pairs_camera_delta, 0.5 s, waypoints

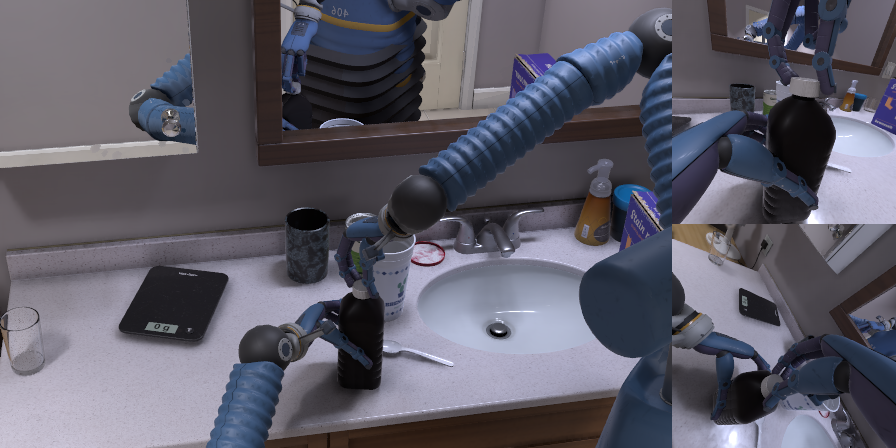R 48 105 1705, -3 83 55, -65 -44 63, 31, tips 12 20 144, 24 64 142, 6 66 142, -9 36 58. L 43 210 1771, 77 38 52, 15 68 -72, 82, tips 16 7 144, 23 -89 142, 6 -90 143, -10 -92 138. Camera 1239, 2 -83 -55

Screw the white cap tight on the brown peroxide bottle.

R: position x=+0 y=+1 z=+0 rotation rx=+0.1 ry=+0.7 rz=+0.5 grip=+6 thumb thumb_x=+1 thumb_y=-6 thumb_z=+0 index index_x=+0 index_y=+4 index_z=+0 middle middle_x=+0 middle_y=+4 middle_z=-1 ring ring_x=+0 ring_y=-1 ring_z=+0 | L: position x=+0 y=+0 z=+0 rotation rx=-0.1 ry=-0.8 rz=-0.4 grip=-15 thumb thumb_x=+4 thumb_y=-24 thumb_z=+4 index index_x=-2 index_y=+17 index_z=-1 middle middle_x=-1 middle_y=+9 middle_z=-1 ring ring_x=+0 ring_y=+4 ring_z=+0
